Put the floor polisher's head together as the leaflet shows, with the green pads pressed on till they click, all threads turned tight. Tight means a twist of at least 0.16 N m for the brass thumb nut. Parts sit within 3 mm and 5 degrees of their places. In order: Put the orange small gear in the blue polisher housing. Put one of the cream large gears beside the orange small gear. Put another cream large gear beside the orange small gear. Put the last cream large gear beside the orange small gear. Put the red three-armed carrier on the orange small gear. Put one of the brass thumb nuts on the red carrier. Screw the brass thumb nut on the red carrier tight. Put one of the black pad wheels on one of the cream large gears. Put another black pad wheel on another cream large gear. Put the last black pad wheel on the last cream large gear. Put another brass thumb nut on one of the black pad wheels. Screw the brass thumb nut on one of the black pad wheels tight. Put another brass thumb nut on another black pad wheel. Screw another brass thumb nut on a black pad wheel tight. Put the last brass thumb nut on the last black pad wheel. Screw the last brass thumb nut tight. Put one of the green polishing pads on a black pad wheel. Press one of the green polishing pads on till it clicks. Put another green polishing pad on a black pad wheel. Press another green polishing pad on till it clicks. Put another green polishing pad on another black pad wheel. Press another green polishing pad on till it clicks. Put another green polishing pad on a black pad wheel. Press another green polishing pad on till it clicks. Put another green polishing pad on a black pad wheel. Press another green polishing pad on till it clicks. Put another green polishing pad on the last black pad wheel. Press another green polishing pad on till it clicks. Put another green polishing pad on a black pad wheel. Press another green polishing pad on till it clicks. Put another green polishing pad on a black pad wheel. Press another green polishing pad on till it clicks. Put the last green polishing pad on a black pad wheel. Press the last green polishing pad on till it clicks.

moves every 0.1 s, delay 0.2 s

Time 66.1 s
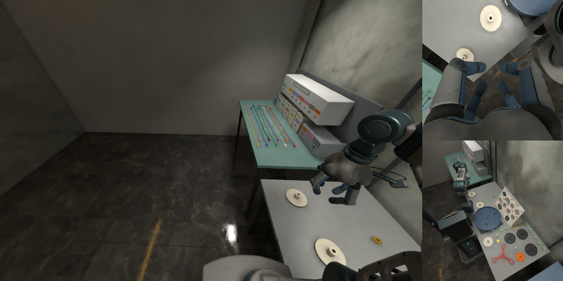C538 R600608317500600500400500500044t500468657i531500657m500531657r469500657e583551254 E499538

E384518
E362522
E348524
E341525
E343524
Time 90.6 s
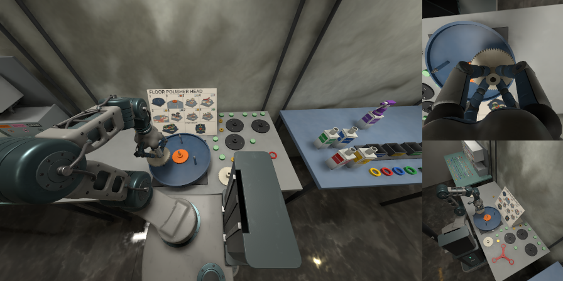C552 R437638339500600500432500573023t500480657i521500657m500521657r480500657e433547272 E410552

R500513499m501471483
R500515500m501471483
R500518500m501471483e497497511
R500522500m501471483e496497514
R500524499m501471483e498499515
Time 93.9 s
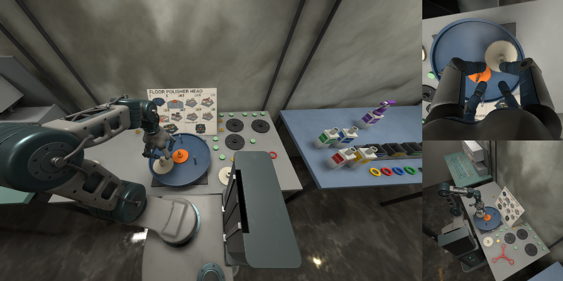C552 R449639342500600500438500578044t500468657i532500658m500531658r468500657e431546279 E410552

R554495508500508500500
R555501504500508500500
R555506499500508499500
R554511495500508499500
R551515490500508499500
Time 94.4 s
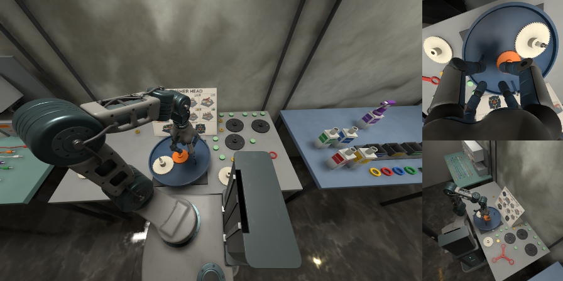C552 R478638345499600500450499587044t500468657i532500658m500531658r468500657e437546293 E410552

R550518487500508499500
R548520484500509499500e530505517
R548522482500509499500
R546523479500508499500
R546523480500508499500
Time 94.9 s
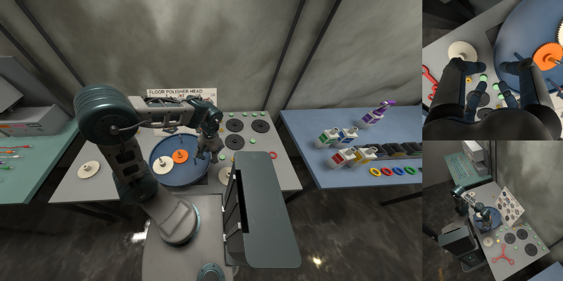C552 R505648338500600500464500593044t500468657i532500658m500531658r468500657e452548304 E410552

R542524482500508499500
R535524483500507499500
R524522488500505499500
R513518493500504499500
R505510497
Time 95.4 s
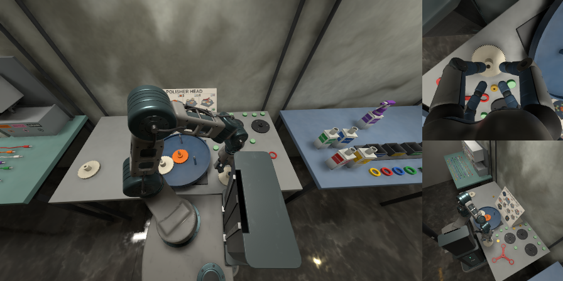C552 R525661328500600500476500597044t500468657i532500658m500531658r468500657e470553309 E410552

hold
hold
R499500501
hold
hold
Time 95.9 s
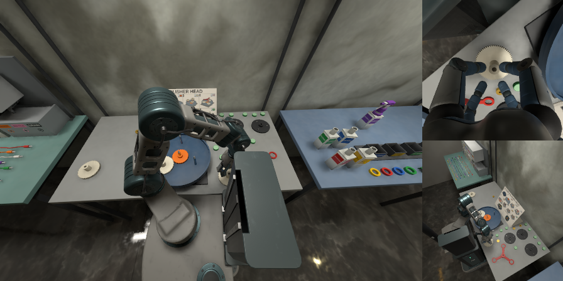C552 R526663327501600500478500598044t500468657i532500658m500531658r468500657e472554309 E410552

hold
R499509501
R498519501
R498523501
R499521500
R500515500
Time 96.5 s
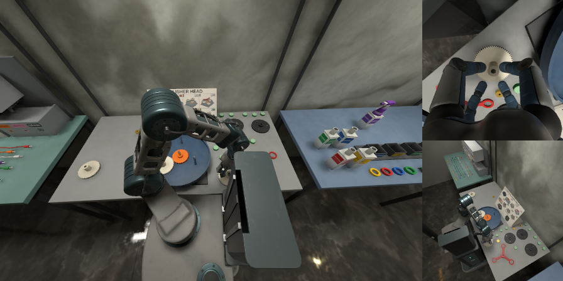C552 R526669328500600500478500598044t500468657i532500658m500531658r468500657e475556311 E410552

R500509500
R500504500
hold
hold
Rt500504501i494500500m500495500r505500500
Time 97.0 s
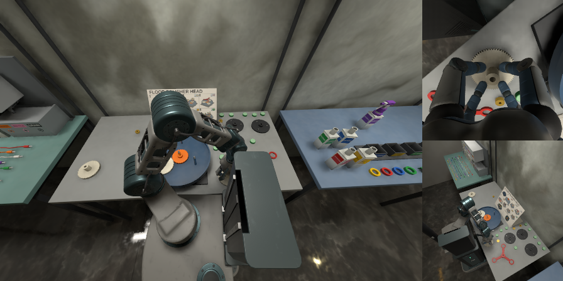C552 R526674328500600500478500598044t500468657i532500658m500531658r468500657e478557312 E410552

hold
Rt500504500m500495500
Rt500506500i494500500m500495500r505500500
Rt500506500i494500500m500495500r505500500
Rt500505500i494500500m500495500r505500500
Rt500506500i499500500m500495500r505500500
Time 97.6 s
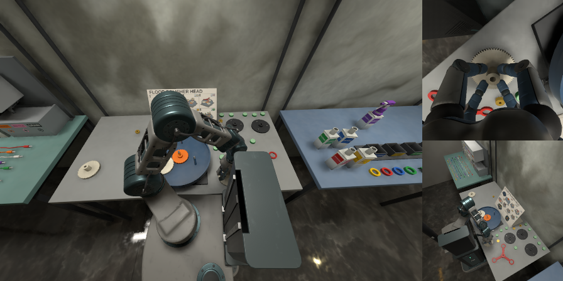C552 R526674328501600500478500598031t500475658i525500658m500525658r474500657e478557312 E410552

Rt500502499i498500499m500498499r501500500
Rt500508496i487500494m500488494r511500495
Rt500513492i477500488m500479488r520500489
Rt500514493i477500488m500478488r521500489
Rm500479489
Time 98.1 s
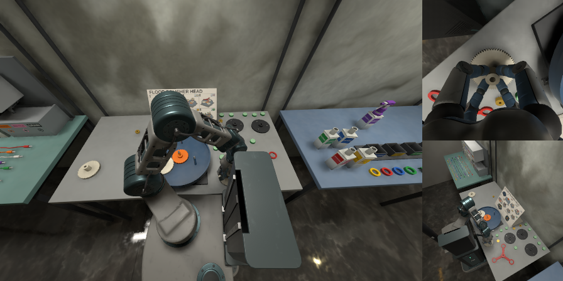C552 R526674328500600500478500598024t500479657i521500657m500522657r478500657e478557312 E410552

Ri479500489
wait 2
R500491500
R500480500
R498469500
R496460501500500501500
R489456503t500515493i476500487m500477488r522500488
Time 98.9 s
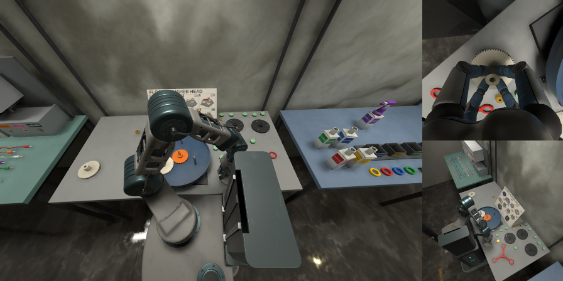C552 R525669328501600500478500598023t500479657i521500657m500521657r479500657e473554310 E410552

R481456506t500516491i473500484m500474485r525500485
R471461509t500518490i471500482m500471483r528500483
R464467510
R458473512t500518491
R455479513i471500483
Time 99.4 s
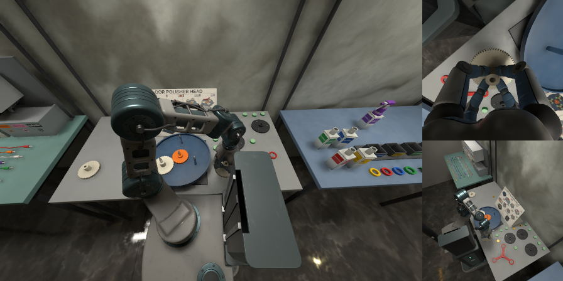C552 R516647331500600500478500598023t500479656i521500657m500521657r479500657e455548304 E410552

R453484513
R453488513
R456491513
R461495511
R471501508
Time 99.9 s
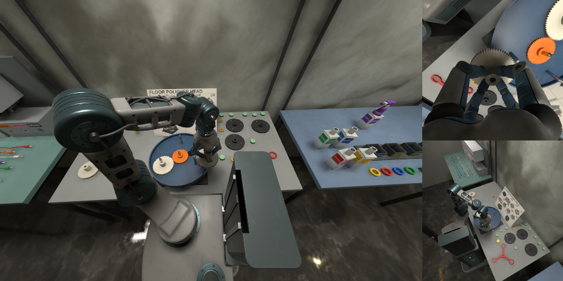C552 R492638338500600500478500598023t500479656i521500657m500521657r479500657e439546294 E410552

R481505505
R491504503
hold
hold
hold
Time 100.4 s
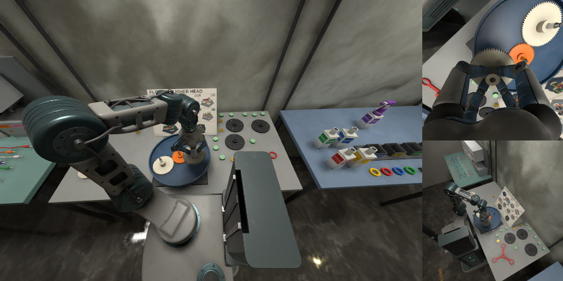C552 R480638341500600500478500598023t500479656i521500657m500521657r479500657e436546291 E410552

hold
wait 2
R500504500
R499509500
R499513500
R500514500
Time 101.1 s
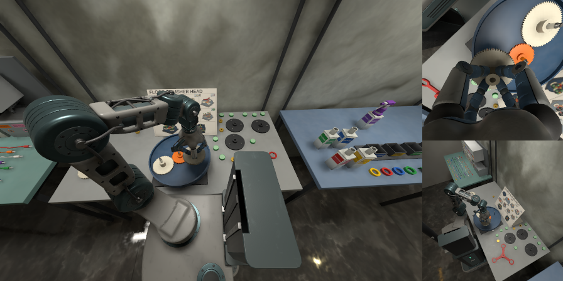C552 R480640341500600500478500598023t500479656i521500657m500521657r479500657e437546292 E410552

R500518499
R500522499
R500524500
R500525500
R500525500
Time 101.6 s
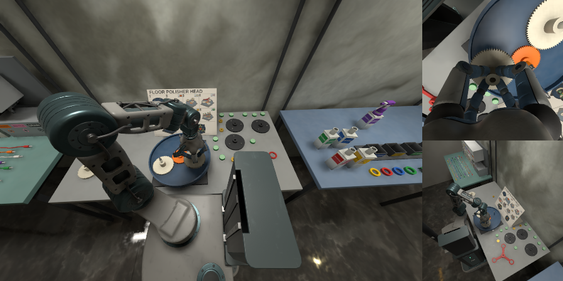C552 R480651341500600500478500598023t500479656i521500657m500521657r479500657e441546296 E410552

R500523500
R500517500
R500511499
R500505499t500517491m501471482r528501483
hold
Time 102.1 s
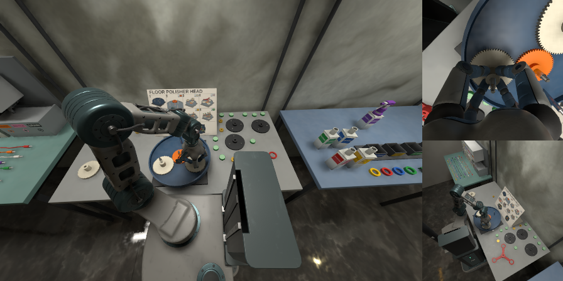C552 R480662341500600500478500598023t500479656i521500657m500521657r479500657e445548301 E410552

hold
R500500500t500509497i484500493m500485493r515500493
Rt500501500i501500500m500500501r499500500
Rt500498500i502500500m500502500r498500500
Rt500496500i504500500m500504500r496500500
Rt500492499i509500499m500508499r492500499
Rt500491500i509500500m500509500r491500500
Rt500494500i506500500m500506500r494500500
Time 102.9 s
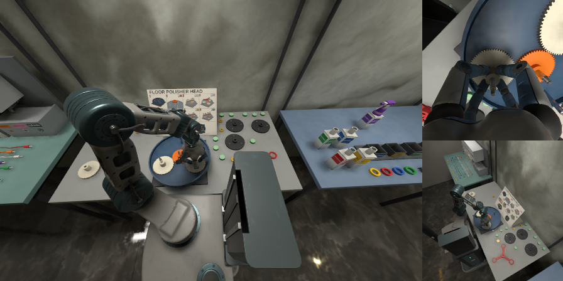C552 R480662341500600500478500598030t500476657i524500658m500524657r476500657e446548301 E410552

Rt500498501r498500501
R500494500
R500485500
R500474500
R500464500
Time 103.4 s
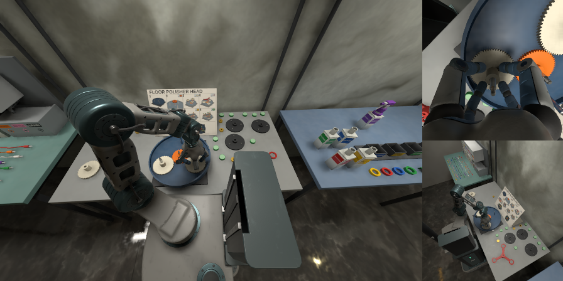C552 R480660341500600500478500598044t500469657i531500657m500531657r469500657e444547300 E410552

R497461500499500500500
R491467500
R478476500
R463484500
R452491499
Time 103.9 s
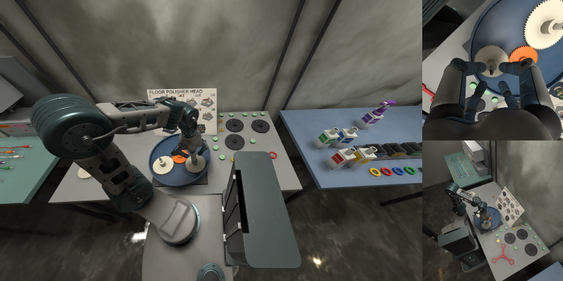C552 R477643341500600500478500598044t500469658i531500657m500531657r469500658e436546290 E410552

R448496499
R446499499
R445501499
R445503499
R445504499
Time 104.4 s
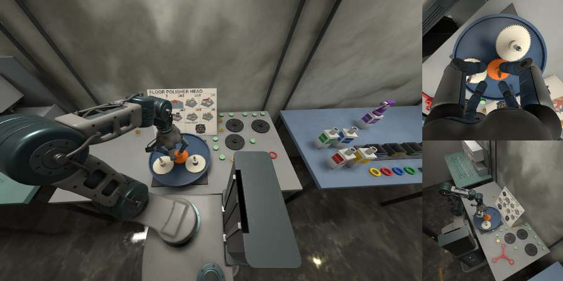C552 R451640341500600500478500598044t500469658i531500657m500531657r469500658e430546278 E410552

R445505499
R445505499
R446505500
R446506500
R445506500
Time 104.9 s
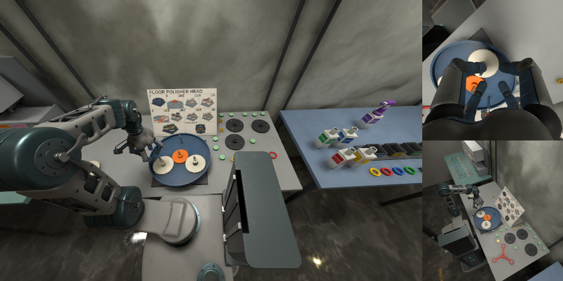C552 R422642341501600500478500598044t500469658i531500657m500531657r469500658e429546277 E410552

R445505500
R446505500
R446506500
R446507500
R445507500
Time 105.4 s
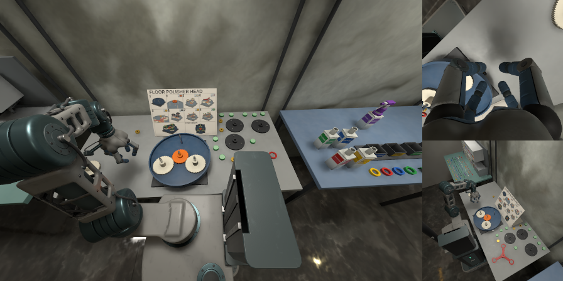C552 R393645340501600500478501598044t500469658i531500657m500532657r469500658e421548284 E410552

R445507500
R446508501
R446509501
R447510501
R447512501
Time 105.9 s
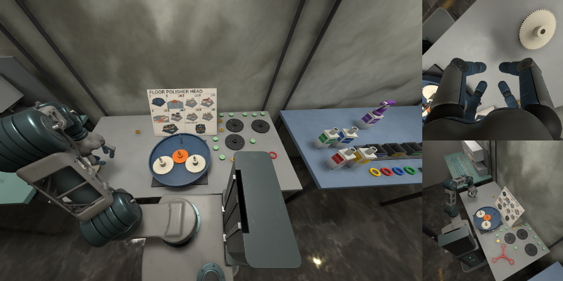C552 R363649340500600500478501598044t500469658i531500657m500532657r469500658e406555293 E410552

R447514501
R450516501
R456520502
R467521502
R480520502
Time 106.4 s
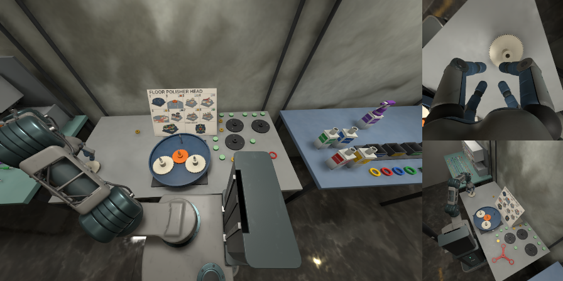C552 R336656340501600500478501598044t500469658i531500657m500532657r469500658e389569300 E410552

R491514502
R497506502
hold
R501500501500500500500
hold
